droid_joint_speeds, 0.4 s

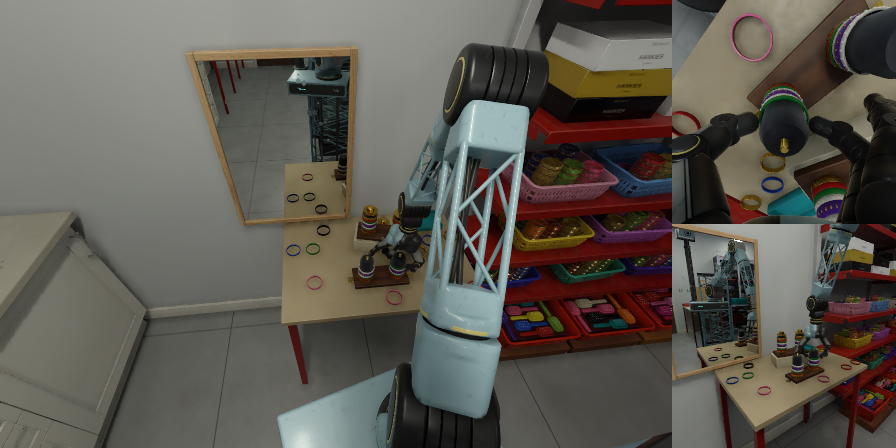R joints 34 42 6 117 -10 21 -50, 564 -270 93, 1 1 -100, 86 51 1, 58, tips 0 -42 168, 30 99 174, 0 40 170, -30 100 174. Torso joints 541. Base. Camera 17 175 955, 66 -24 -71, -34 -94 0

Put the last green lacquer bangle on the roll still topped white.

[0.02, -0.08, 0.02, 0.01, 0.01, 0.07, -0.01, 0.59, 0.000, -0.002, 0.001, 0.000, 0.034, -0.024, 0.000, 0.002, 0.001, 0.000, 0.035, -0.027, 0.000, 0.000, 0.000, 0.000]
